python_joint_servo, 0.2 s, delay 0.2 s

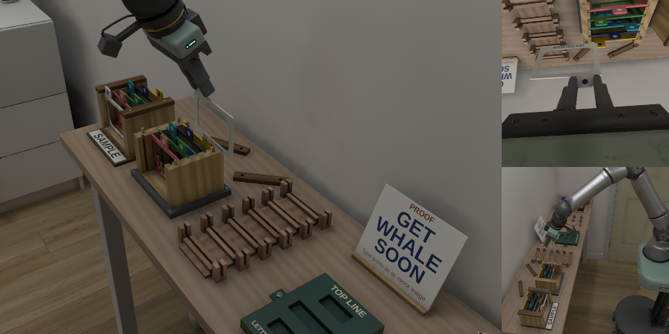R joints 9 30 36 96 -41 40 47, 640 156 241, 44 0 -90, 0 100 0, 24. Torso joints 524. Camera 253 -512 612, 49 66 -57, 82 -58 2
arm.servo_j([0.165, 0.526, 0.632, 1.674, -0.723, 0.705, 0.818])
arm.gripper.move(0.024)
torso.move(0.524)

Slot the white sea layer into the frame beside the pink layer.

arm.servo_j([-0.010, 0.495, 0.616, 1.721, -0.773, 0.738, 1.026])
arm.gripper.move(0.014)
